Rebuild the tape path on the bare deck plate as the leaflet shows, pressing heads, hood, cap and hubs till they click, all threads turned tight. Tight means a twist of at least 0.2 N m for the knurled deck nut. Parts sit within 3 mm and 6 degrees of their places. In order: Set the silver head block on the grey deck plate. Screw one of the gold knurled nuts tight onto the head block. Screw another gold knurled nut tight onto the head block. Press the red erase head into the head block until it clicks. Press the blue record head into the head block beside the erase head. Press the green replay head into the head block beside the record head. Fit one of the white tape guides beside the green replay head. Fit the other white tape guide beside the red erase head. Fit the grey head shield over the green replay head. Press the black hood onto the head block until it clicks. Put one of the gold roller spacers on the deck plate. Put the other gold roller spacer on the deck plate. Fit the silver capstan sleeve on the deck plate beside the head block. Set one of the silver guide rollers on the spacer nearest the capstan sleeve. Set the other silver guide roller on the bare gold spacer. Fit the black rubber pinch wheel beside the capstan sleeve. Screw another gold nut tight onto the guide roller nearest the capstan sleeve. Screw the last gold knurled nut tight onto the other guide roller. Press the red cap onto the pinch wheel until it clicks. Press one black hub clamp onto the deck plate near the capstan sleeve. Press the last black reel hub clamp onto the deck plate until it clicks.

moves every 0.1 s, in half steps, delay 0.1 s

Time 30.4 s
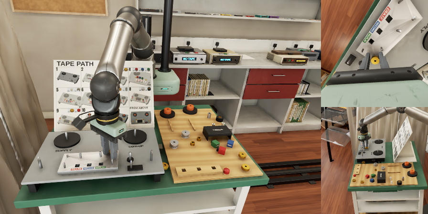C526 R464608382500600500420500560028e469515466

R525500541e499458523
R493500525
R467500493
R458500464
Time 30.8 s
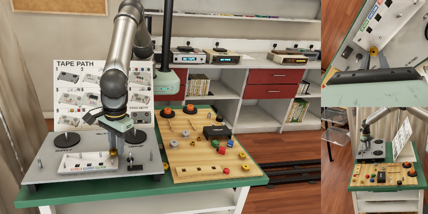C526 R467608389500600500419500559027e469509469

R476500459
R507500475
R533500507
R543500533
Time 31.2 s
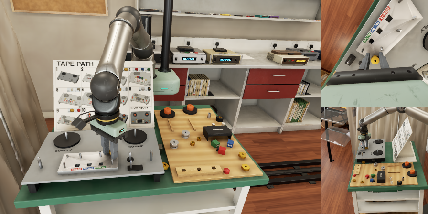C526 R464608383500600500420500560027e468515466

R525500541
R493498525
R467500493
R458500464
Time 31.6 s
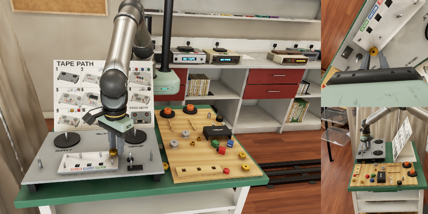C526 R467608389500600500419500559027e470508470

R476500459
R507500475
R533500507
R543500533
